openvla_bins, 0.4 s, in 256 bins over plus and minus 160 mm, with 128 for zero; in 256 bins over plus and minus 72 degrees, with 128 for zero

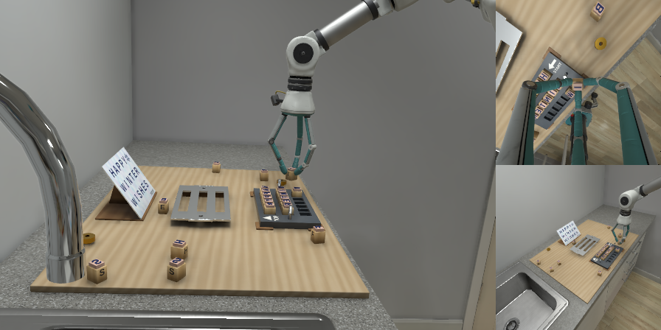R 115 13 1096, -5 97 25, 98 0 20, 20, tips 0 -20 199, 15 9 198, -11 7 198. Base. Camera 360, 5 -97 -25

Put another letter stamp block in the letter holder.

134 140 93 125 171 138 8 128 128 128 128 128 128 128 128 128 128 128 128
